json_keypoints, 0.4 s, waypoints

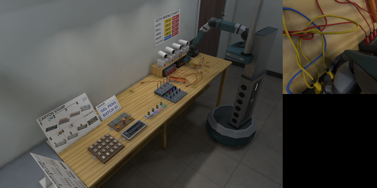R 640 161 27, 54 -45 -71, -11 80 -59, 6, tips 18 30 107, 19 59 109, 7 45 63. Base. Camera -896 1890 1243, 67 -45 -59, -59 -80 -6
{"arm": {"points": [575.1, 214.3, 112.2, 641.9, 150.2, 34.7, 638.9, 171.3, 19.1], "thumb": [17.7, 30.2, 106.6], "index": [19.0, 58.6, 108.6], "middle": [6.7, 44.6, 62.7]}, "base": [0.0, 0.0, 0.000]}

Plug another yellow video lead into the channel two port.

{"arm": {"points": [575.0, 214.4, 111.9, 642.1, 147.6, 36.4, 638.3, 173.9, 17.0], "thumb": [18.0, 27.5, 106.6], "index": [17.0, 67.6, 107.6], "middle": [5.7, 43.6, 72.7]}}
